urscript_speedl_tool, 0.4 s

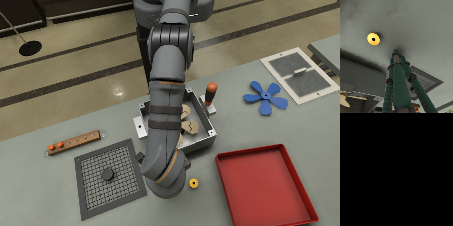R -30 673 106, 0 100 0, 11 0 -99, 21. Base. Camera 687, -4 86 50, 100 4 0

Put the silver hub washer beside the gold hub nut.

speedl(in_tool([0.000, 0.001, 0.001, 0.00, 0.00, 0.00]), a=5)
rq_move(184)
set_base([0.000, 0.000, 0.000])
